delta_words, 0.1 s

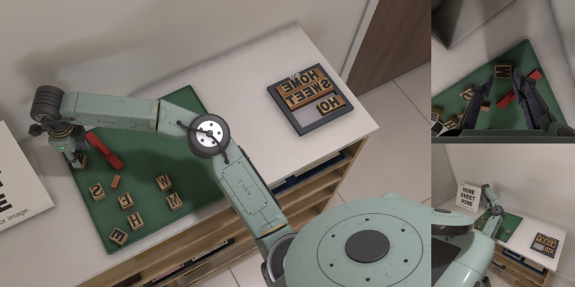R -377 1163 562, 0 100 0, 6 0 100, 41. Base. Camera 1226, -1 89 45, 100 1 0

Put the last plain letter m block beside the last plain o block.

R right 1 down 6 tipaway 0 open 5 B500500500
